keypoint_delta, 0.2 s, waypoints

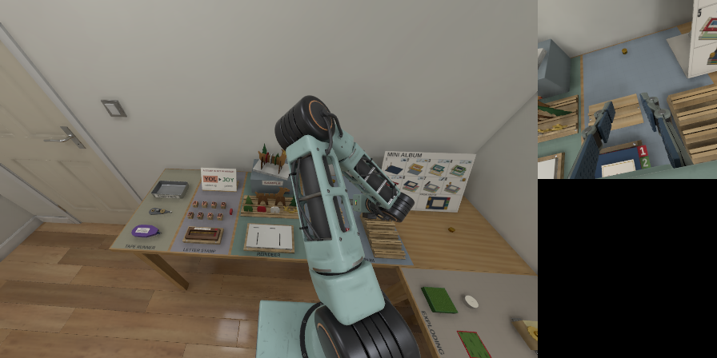R 355 612 475, 4 76 65, 100 1 -6, 50. Base. Camera 780, 0 71 71, 100 0 0

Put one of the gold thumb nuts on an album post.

R509496587502502499502501498 B500500500
